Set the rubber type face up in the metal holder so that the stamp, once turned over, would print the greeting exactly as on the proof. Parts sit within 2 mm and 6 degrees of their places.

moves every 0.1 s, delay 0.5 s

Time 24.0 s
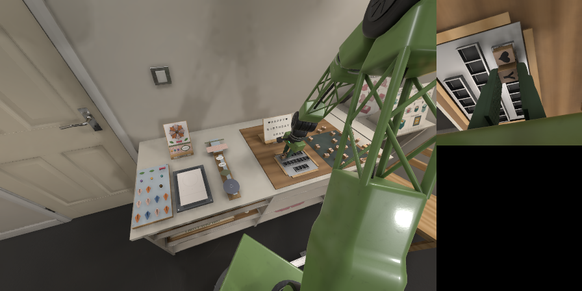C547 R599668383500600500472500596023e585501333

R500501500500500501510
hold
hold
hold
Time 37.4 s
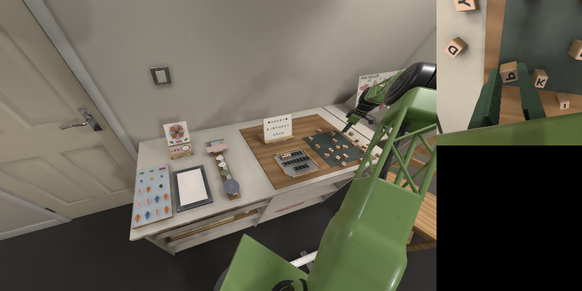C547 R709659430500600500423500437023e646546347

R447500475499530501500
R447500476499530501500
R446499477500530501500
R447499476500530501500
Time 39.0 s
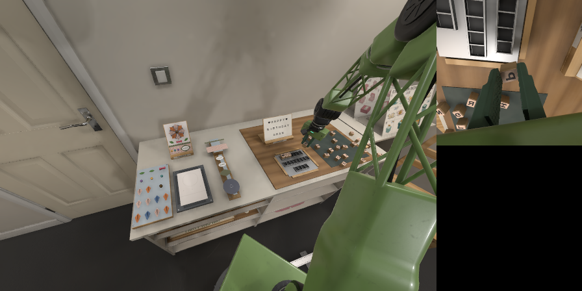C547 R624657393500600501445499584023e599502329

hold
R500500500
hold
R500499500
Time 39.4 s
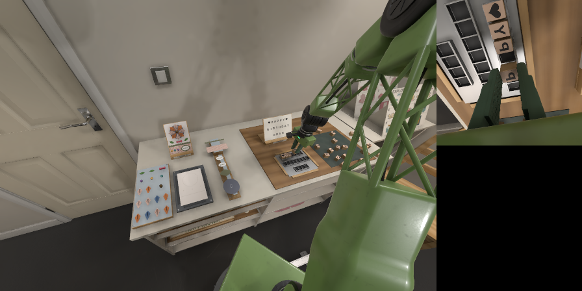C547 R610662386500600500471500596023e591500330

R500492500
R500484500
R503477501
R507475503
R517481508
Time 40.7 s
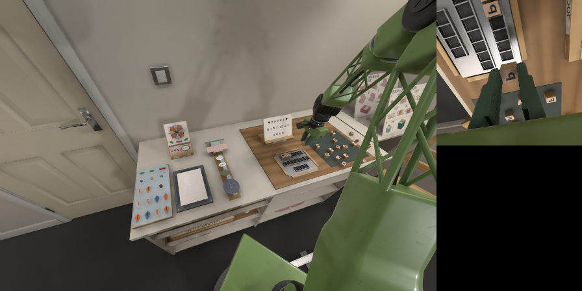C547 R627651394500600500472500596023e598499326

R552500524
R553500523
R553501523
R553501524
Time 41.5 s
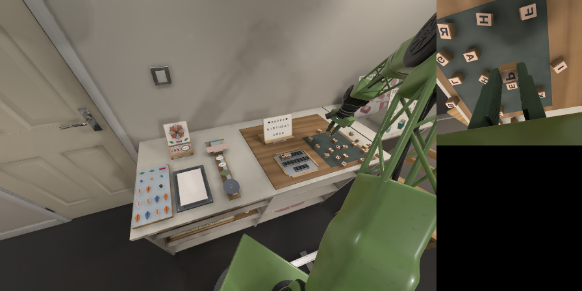C547 R675651415500600500472500596023e625519336

R535512516
R523510511
R514510506
R507512503
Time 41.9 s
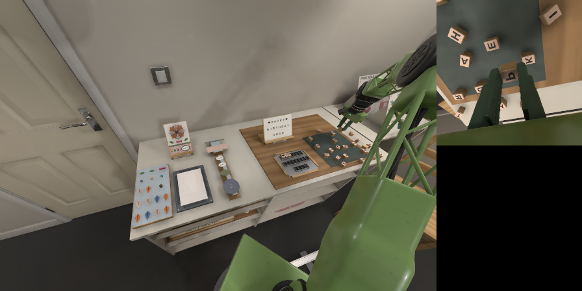C547 R698652425499600499472500596023e639535342

R502518501
R499520500
R499515500
R500510500
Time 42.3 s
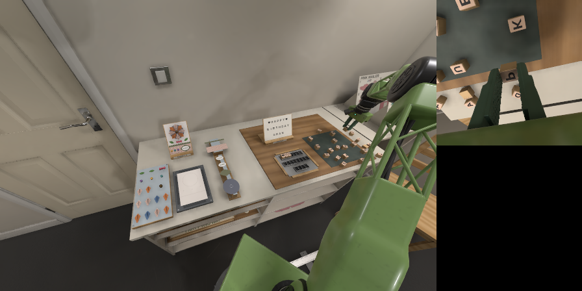C547 R709657430499600500472500596023e646546346

R500507500
hold
hold
hold
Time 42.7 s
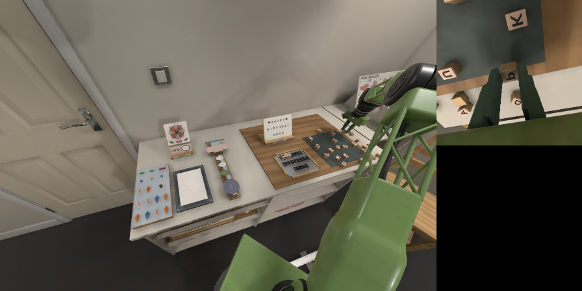C547 R710665430500600500472500596023e647550348

R500500500500500500510
hold
hold
hold
R500496500
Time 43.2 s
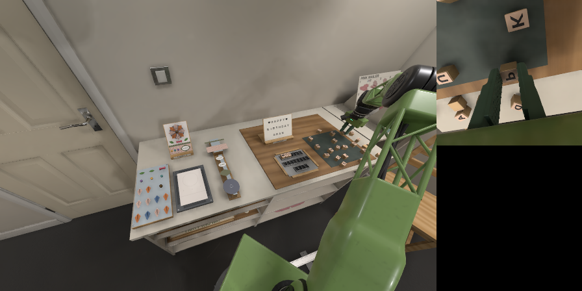C547 R710666430500600500472500596023e647550348

R500488500
R500481500
R501477501
R503487501
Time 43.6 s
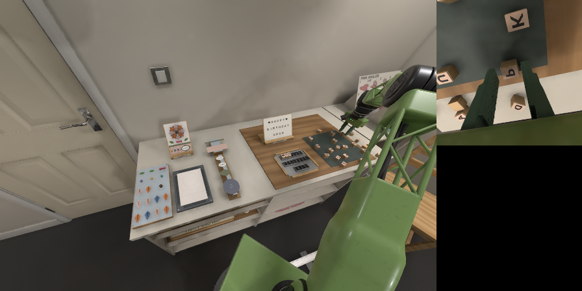C547 R710666430500600500472500596033e647550348

R503508501
R503518501
R501510501
hold
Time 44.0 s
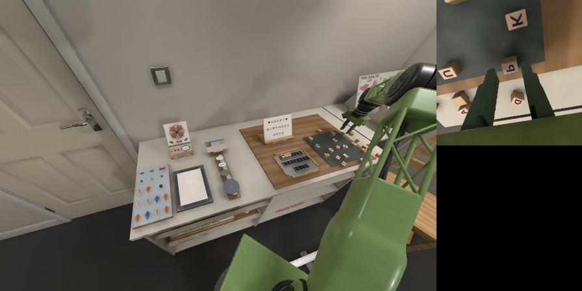C547 R710660430500600500472500596033e646547347

R500500500
hold
hold
R500503500
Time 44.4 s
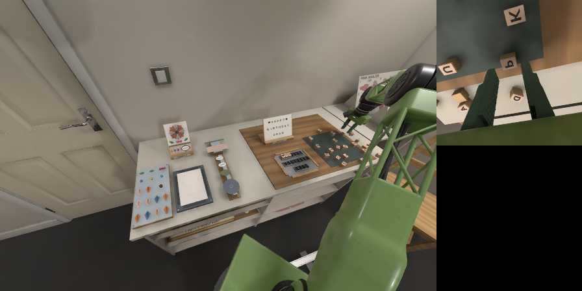C547 R711663430500600500472500596033e648550348

R500507500
R500511499
R500512499
R500513500
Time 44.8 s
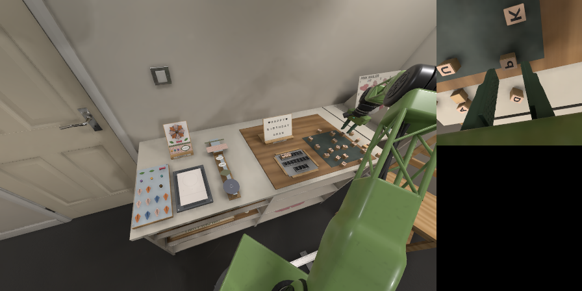C547 R711662430500600500472500596033e648550348

R500513501
R500508500
R500503500501500500467
R500501500
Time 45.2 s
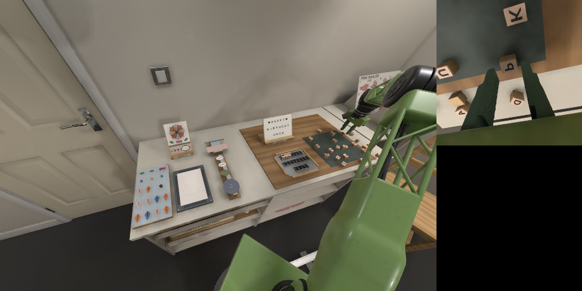C547 R711666430500600500472500596033e648551348

hold
hold
R500499500
R500493500
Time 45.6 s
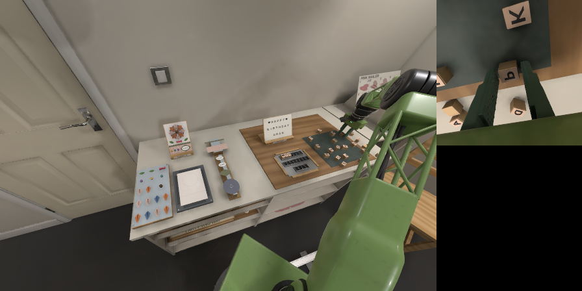C547 R711670430500600500472500596032e649553349

R499484500
R497476499
R493474497
R483481492
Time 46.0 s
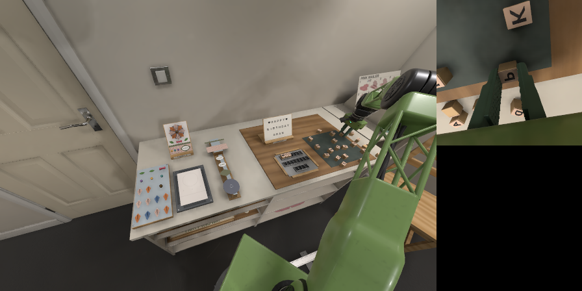C547 R711670430500600500472499596023e649553349

R471489487499500500500
R459496482
R451499478
R447499476500500500500
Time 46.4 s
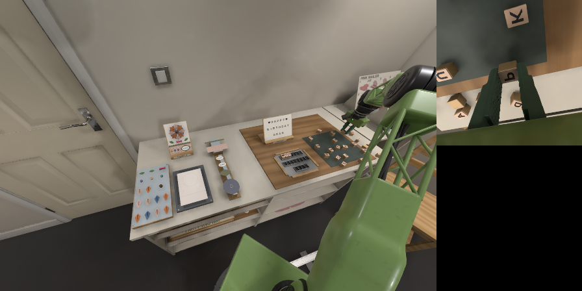C547 R710663430500600501472499596023e647547347

R446499476
R446499476
R446500477
R447500477
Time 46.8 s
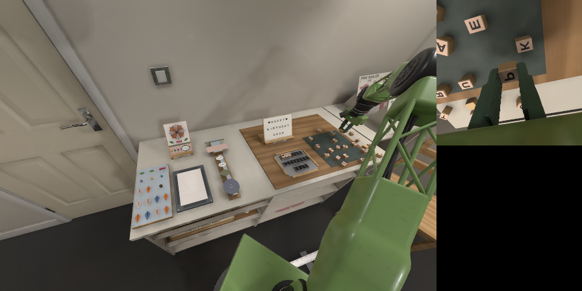C547 R696659424500600500472500596023e636533342

R447500477
R447499476
R446499476
R446500476
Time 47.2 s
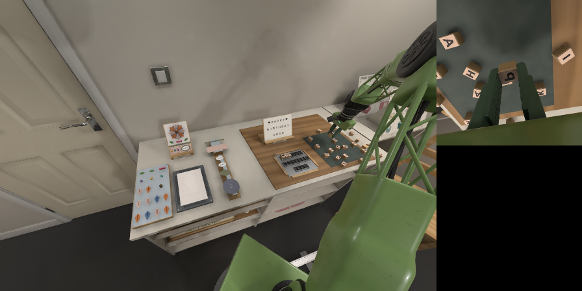C547 R672659413500600500472500596023e623519337

R447500477
R447500477
R448501477
R456505481
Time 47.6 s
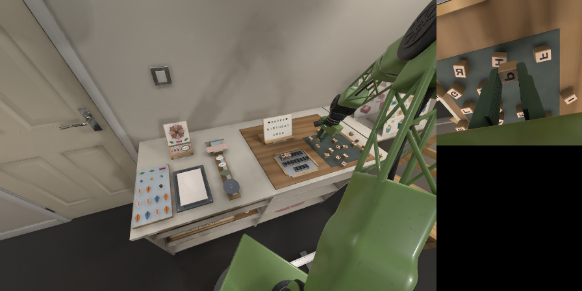C547 R648659403500600500472500596023e610509333

R465509485
R476510490
R485507493
R494504497
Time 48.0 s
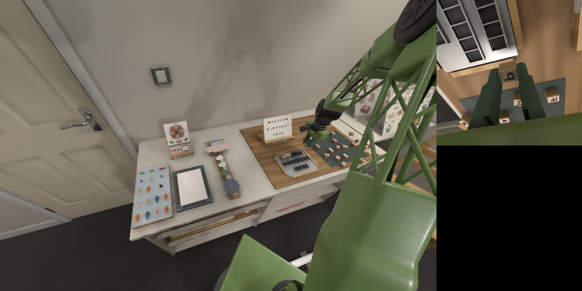C547 R624659393500600500472500596023e596501329

hold
R500500500
hold
R500501500
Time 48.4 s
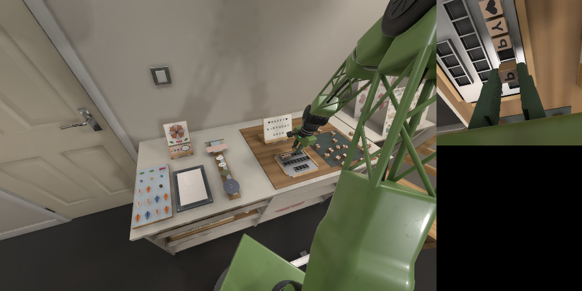C547 R611662387500600500472500596023e591500330

R500505500
R500510500
R500510500
R500508500
R500506500
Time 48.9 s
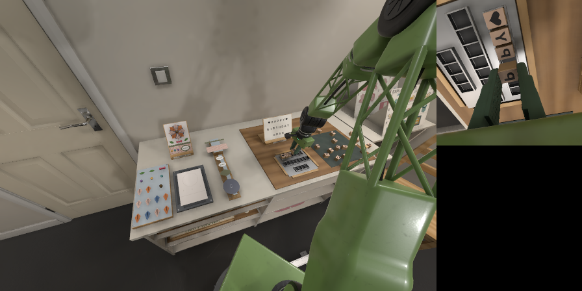C547 R609663386500600500472500596023e590500330

R500506500
R500506500
R500506500
R500504500
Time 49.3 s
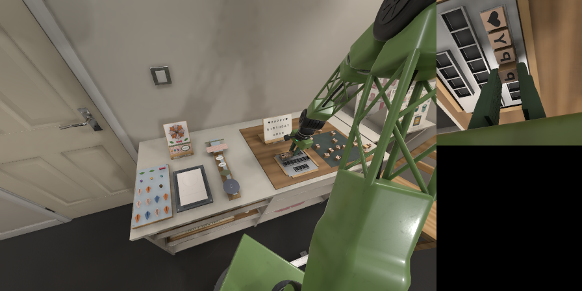C547 R609667386500600500472500596023e591502333

hold
hold
R500501500500500500510
hold
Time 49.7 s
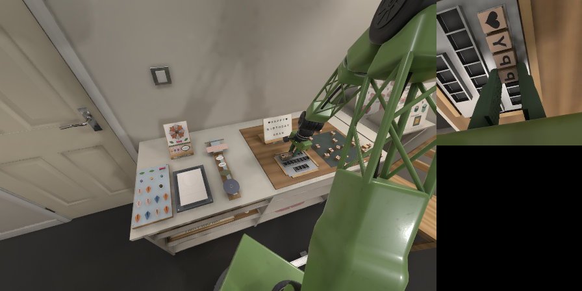C547 R609670386500600500472500596023e592504335

hold
hold
R500496500
R500488500
R501480500
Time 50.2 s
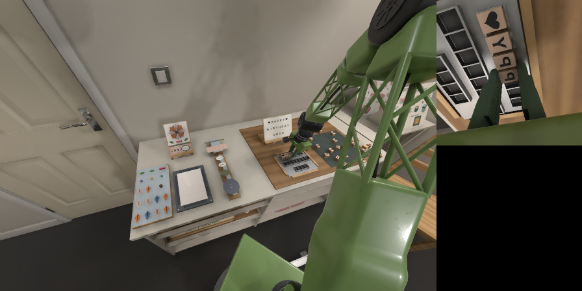C547 R609670386500600500472500596030e592504335

R504474500
R514477502
R527485503
R540494506
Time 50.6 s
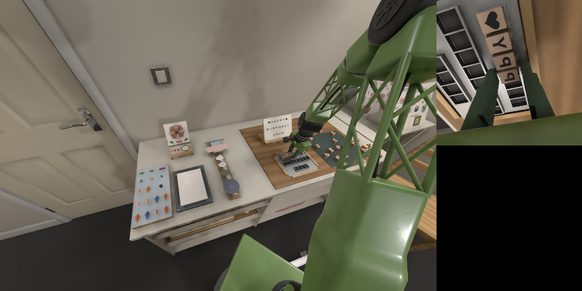C547 R609669386500600500472500596033e591503333

R552498507
R559500507
R561500507
R561503508
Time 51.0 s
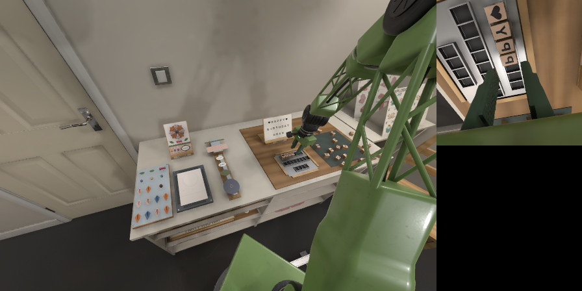C547 R614659387500600500472500596033e593499327

R561507508
R556511507
R546513506
R533512504
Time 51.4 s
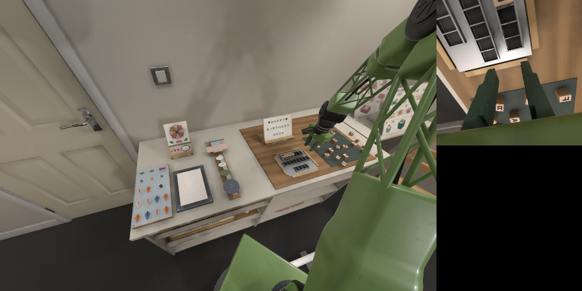C547 R637658389499600500472500596033e608503327

R522510503
R512506502
hold
hold
